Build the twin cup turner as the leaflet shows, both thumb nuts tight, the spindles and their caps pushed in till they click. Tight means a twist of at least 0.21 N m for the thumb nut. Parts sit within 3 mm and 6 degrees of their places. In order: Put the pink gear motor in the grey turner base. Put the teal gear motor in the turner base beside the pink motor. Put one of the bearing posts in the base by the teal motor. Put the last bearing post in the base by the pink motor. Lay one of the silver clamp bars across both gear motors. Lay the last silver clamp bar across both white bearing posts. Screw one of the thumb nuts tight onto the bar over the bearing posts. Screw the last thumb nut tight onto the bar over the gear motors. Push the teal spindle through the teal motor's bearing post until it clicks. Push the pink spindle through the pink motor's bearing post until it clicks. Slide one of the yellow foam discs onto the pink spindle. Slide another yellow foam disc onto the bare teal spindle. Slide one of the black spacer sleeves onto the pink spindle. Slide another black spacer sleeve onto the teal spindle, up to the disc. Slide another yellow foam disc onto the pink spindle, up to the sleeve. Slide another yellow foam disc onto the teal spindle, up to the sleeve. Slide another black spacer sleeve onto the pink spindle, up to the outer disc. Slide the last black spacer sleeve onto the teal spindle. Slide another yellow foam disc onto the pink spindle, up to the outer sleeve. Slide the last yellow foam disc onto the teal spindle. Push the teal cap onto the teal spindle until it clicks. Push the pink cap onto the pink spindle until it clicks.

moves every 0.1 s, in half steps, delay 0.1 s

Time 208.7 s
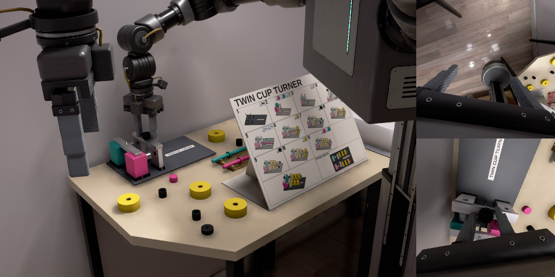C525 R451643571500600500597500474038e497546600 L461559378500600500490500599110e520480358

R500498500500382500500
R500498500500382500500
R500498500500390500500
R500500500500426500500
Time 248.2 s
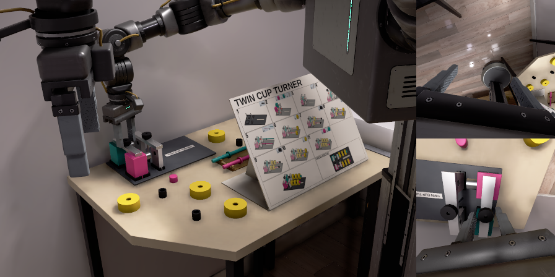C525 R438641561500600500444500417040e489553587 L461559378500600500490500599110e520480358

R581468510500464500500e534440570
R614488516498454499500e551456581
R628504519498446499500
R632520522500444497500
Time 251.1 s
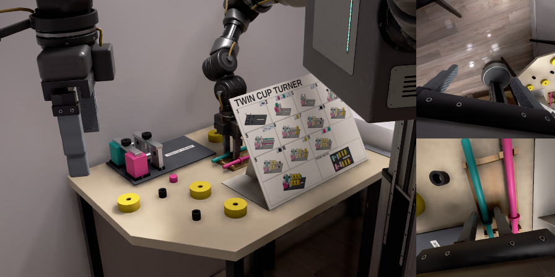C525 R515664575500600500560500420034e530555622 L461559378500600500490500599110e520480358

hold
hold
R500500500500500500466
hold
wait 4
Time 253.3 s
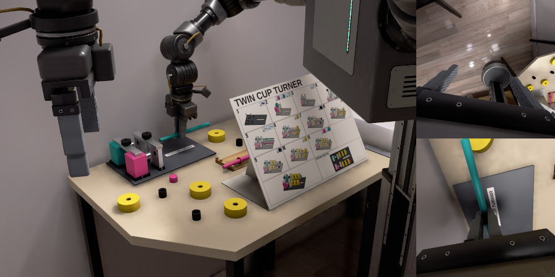C525 R470653595490598514559518421010e517549616 L461559378500600500490500599110e520480358

R442504506506500505500e467510474
R467506497e478506483
hold
R498500499
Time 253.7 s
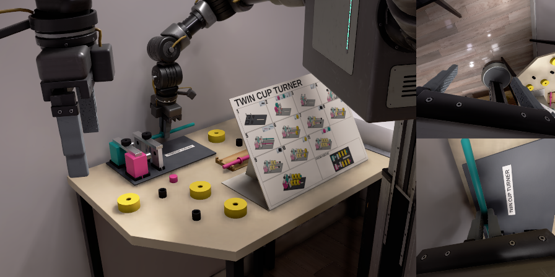C525 R462654596488598517559521422010e512550612 L461560378500600500490500599110e520480358

hold
hold
hold
R497500495
R492498491
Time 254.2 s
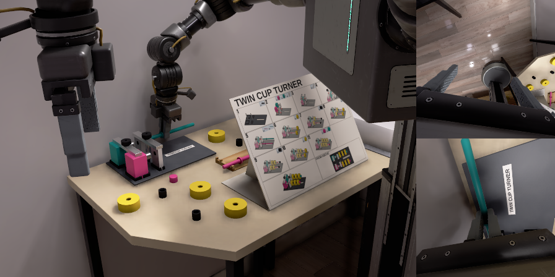C525 R462654596487598517559521422010e512551612 L461559378500600500490500599110e520480358

R489498491
R489500491
R489500491
R489500491
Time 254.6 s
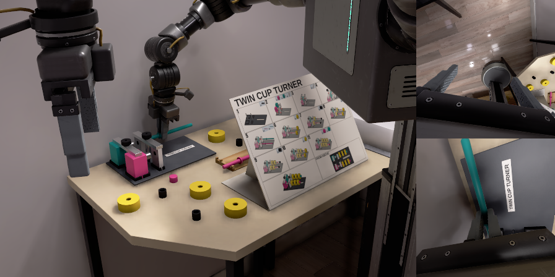C525 R460654594488598517559521422010e510551611 L461559378500600500490500599110e520480358

hold
hold
hold
R489498491
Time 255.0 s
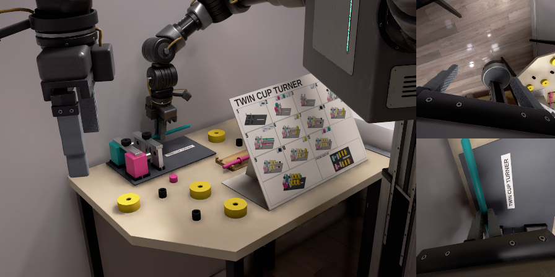C525 R459654593488598517559521422010e509551610 L461559378500600500490500599110e520480358

R478500483
R472500478
R475498480
R476498481
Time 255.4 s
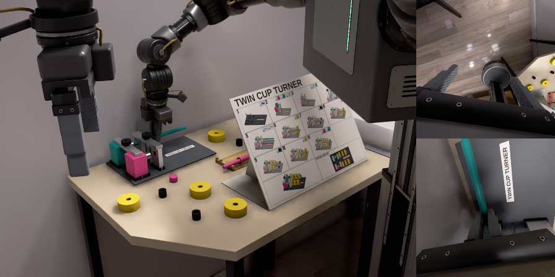C525 R454654589488598517559521422010e505552606 L461559378500600500490500599110e520480358

R480498484
R481498485499500502500
R483498486498498503500
R484498488496498505500
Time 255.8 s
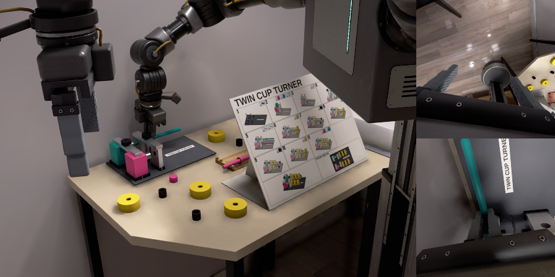C525 R450654587488598517559521422010e502553603 L461559378500600500490500599110e520480358

R486498489495498506500
R484498488 L501500498
hold
R492496491499500502500
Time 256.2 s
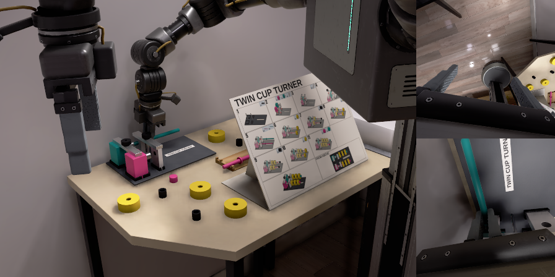C525 R450654587486598516559521422010e503553603 L462559379500600500490500599110e520480358

R498496496501502498500 L497504495
R503496500502502497500
R506498502502500497500
L500500500
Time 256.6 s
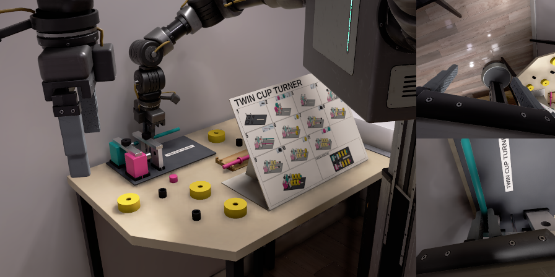C525 R450654587489598517559521422010e502553603 L462559378500600500489500599110e520480357

R505500504 L499498502
R503500502500500500500 L500498503
hold
hold
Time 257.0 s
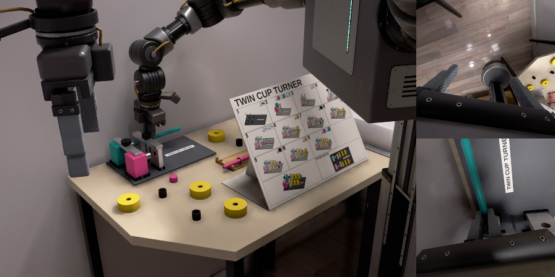C525 R451654587489598517559521422010e502553603 L462559378500600500489500599110e520480358

hold
R498500499
R495502496499500502500
R492502494498500503500 L500500500
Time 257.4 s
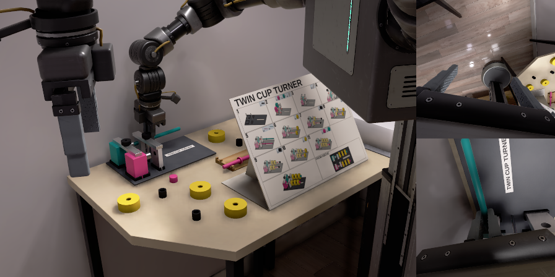C525 R450654587488598517559521422010e502553603 L462559378500600500490500599110e520480358

R491502493496500505500
R486500489496498505500
R481500485496498505500
R480498484496498505500 L500502497
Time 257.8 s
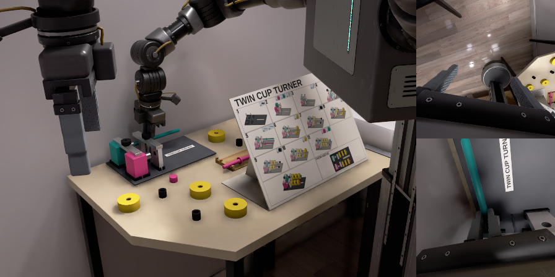C525 R450654587487598516559521422010e502554603 L462559379500600500490500599110e520480358

R481498485
R489498491499500502500 L496502495
R497500498501502498500
R502500501502502497500
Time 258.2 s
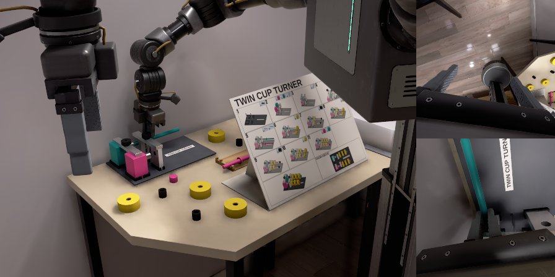C525 R450654586487598516559521422010e502554603 L462559378500600500490500599110e520480357

R505502504
R505502504502500497500 L497500500
R505500504 L499500502
hold
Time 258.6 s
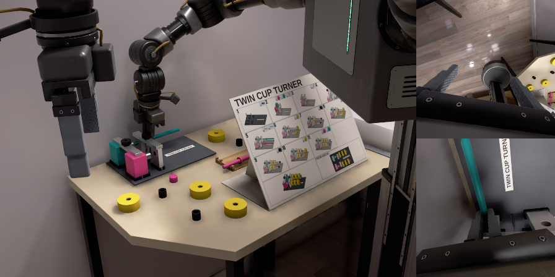C525 R450654586488598517559521422010e502553603 L462559378500600500489500599110e520480358

hold
R506502505501502498500 L500500503
hold
R505500504
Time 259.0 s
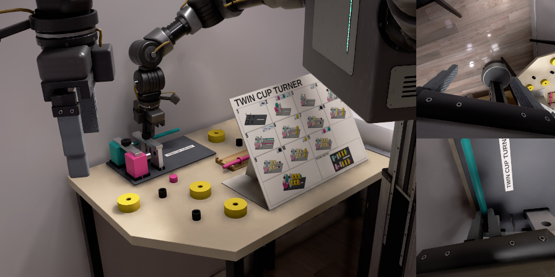C525 R450654586488598517559521422010e502553603 L461560378500600500489500599110e520480358

L503498500
R506502505501500498513 L503498500
hold
hold
R500498500
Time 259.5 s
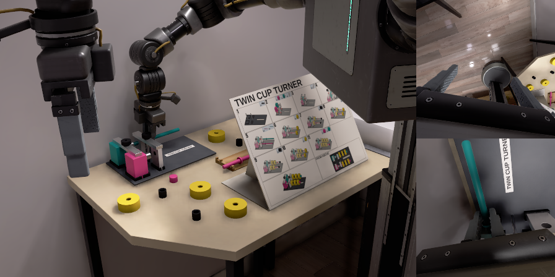C525 R451654587488598517559521422023e502554603 L462559378500600500490500599110e520480358

hold
R497500498 L500500497
hold
hold
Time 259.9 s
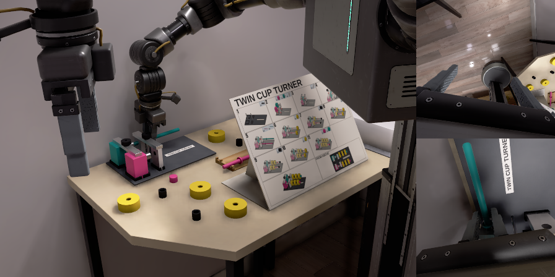C525 R451654587489598517559521422023e502554603 L461559378500600500490500599110e520480358

hold
hold
hold
R508480496500500500497e501486506 L499500502
R520464490498500499500e508474516
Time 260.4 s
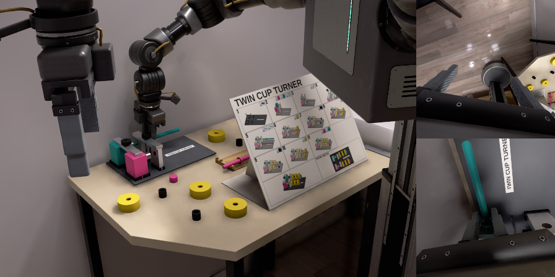C525 R451653587489598517559521422021e502553603 L461559378500600500490500599110e520480358

R552460479494500495500
R587474469489500491500 L503500500
R615490463486500489500
R630504460483500489500
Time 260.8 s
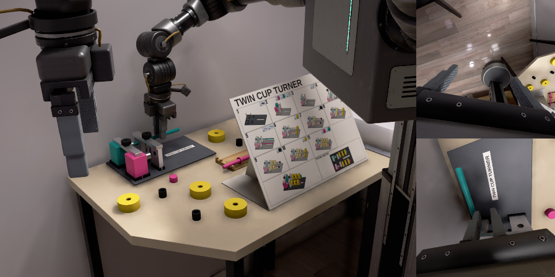C525 R466647581493599511560513421020e509549610 L461559378500600500490500599110e520480358

R639512459480500487500
R639514459481500485500e556500539
R640514457481500485500e552500534
R640516457481500485500e552502531
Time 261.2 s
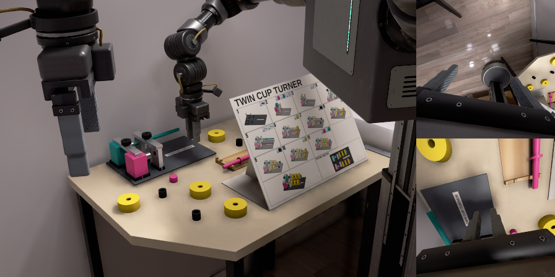C525 R493650573502600499560498420020e520549618 L461559378500600500490500599110e520481358

R639518456480500487500e555506528
R632520458481500488500
R607524467485500490500
R576526478489500491500
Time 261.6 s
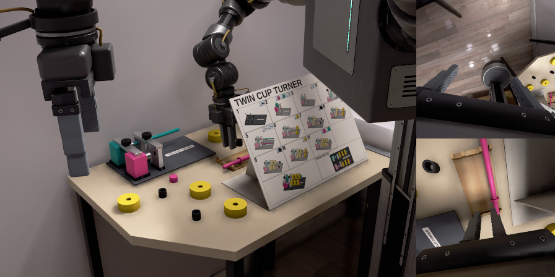C525 R519654565509599488560485421020e530551623 L462559378500600500490500599110e520480358

R537518488494500495500
hold
hold
hold
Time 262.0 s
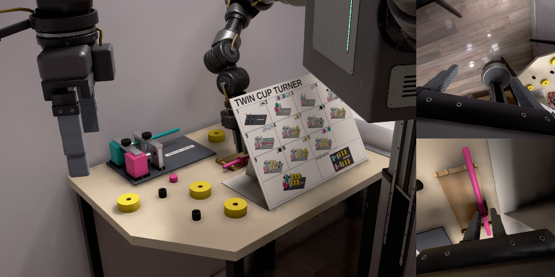C525 R523656564512598485559481422020e531553623 L461559378500600500490500599110e520480358

hold
R500510503
R499520504
R499528502
R500528500
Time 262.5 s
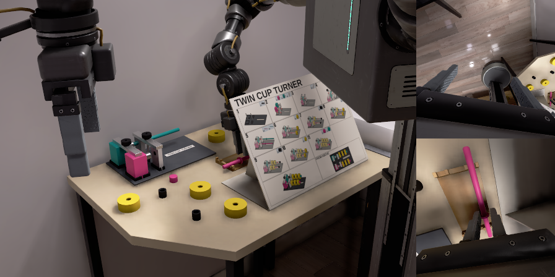C525 R523659564511598485559481422020e531554623 L462559378500600500490500599110e520480358

R500524500
R500518500
R502512501
hold
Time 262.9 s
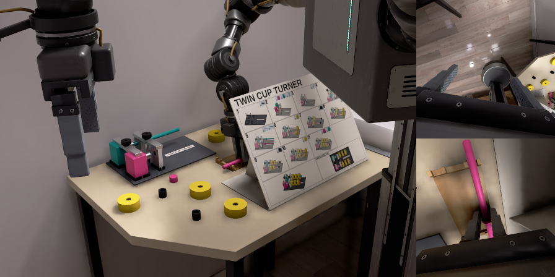C525 R523663564512598485559481422020e530556622 L461559378500600500490500599110e520480358

R500500500
hold
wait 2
R500500500500500500479
hold
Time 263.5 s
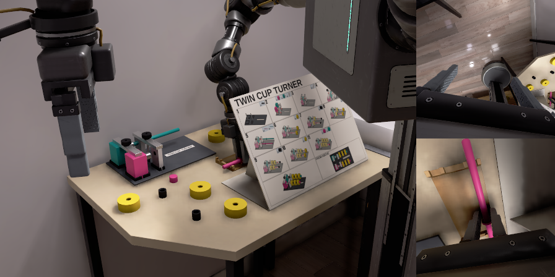C525 R523664564512598485559481422016e530557622 L461559378500600500490500599110e520480358

hold
hold
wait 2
R496484502
R483470505502500501500
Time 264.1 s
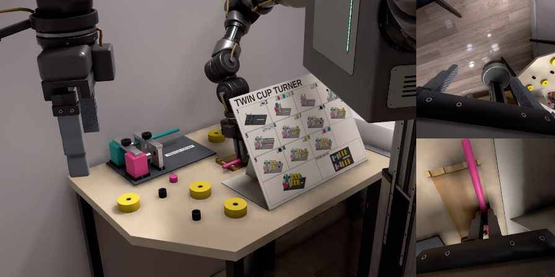C525 R523663565512598485559481422010e530556622 L461559378500600500490500599110e520480358

R453462514505500504500
R424464522508500506500
R400470531511500506500e465478490
R386478535512500507500
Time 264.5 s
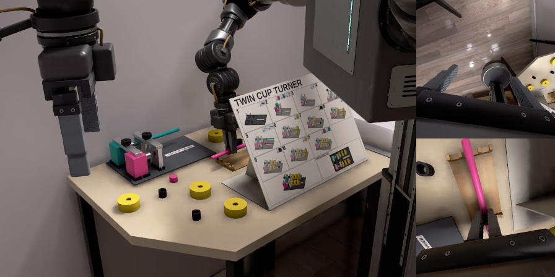C525 R513656568508599488560486421010e529553622 L462559378500600500490500599110e520480358

R379482537514500508500
R382484534513500510500
R393488526511500509500
R408496514509500507500
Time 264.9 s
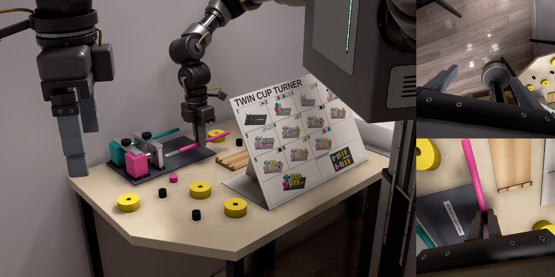C525 R486652576503600497560496420010e518551617 L461559378500600500490500599110e520480358

R438502502506500505500
R467506494
R487504495
hold
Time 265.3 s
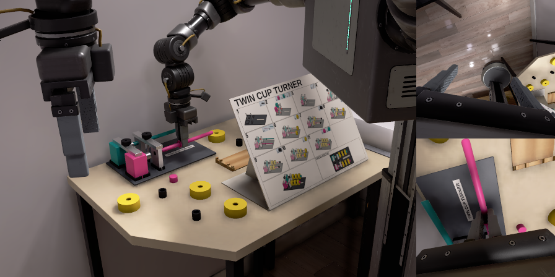C525 R477653575501600500560500420010e513552613 L461559378500600500490500599110e520480358

hold
R503500500
hold
R498500499
R494500495
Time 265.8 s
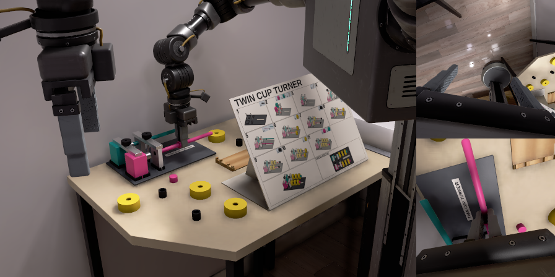C525 R477653575500600500560500420010e513552613 L461559378500600500490500599110e520480358

R491500493
R489500491
R489498491
R489498491
